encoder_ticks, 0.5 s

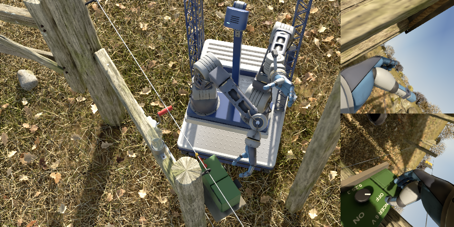R joints -17 11 36 96 -71 58 9, 648 128 941, 58 -66 -48, 67 72 -19, 41, tips 13 14 104, 17 67 105, 3 68 105, -10 70 102. L joints -17 -34 -13 98 83 -20 3, 493 225 1357, 83 -33 45, -33 -94 -8, 81, tips 13 10 103, 18 -89 104, 3 -89 105, -11 -90 102. Torso joints 224. Camera 1373 213 2888, -42 -20 -89, -27 96 -9
1850,2174,2460,3145,1241,2705,2152,41,13,14,104,17,67,105,3,68,105,-10,70,102,1860,1656,1901,3160,2989,1826,2086,81,13,10,103,18,-89,104,3,-89,105,-11,-90,102,224

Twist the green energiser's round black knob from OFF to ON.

1818,2180,2455,3261,1176,2774,2095,48,13,9,104,17,70,105,3,70,105,-10,70,102,1860,1656,1901,3160,2988,1826,2086,81,13,10,103,18,-89,104,3,-89,105,-11,-90,102,224
